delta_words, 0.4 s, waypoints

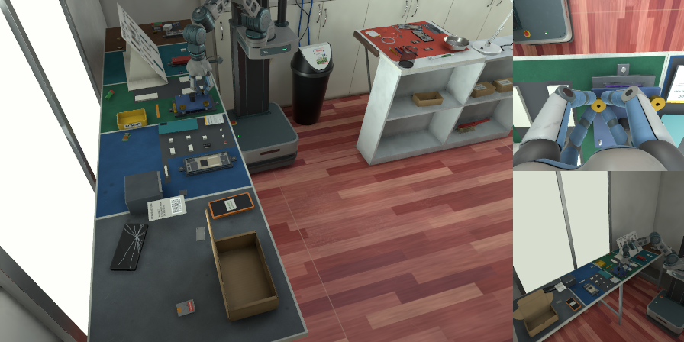R -253 883 1392, 0 100 0, -52 0 -86, 19, tips 0 -19 156, 19 0 157, 0 19 156, -19 0 156. Base. Camera 933, 0 71 70, 100 0 0

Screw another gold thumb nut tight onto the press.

R up 1 cw 55 close 15t500522488i466500478m500469479r530500480 B500500500
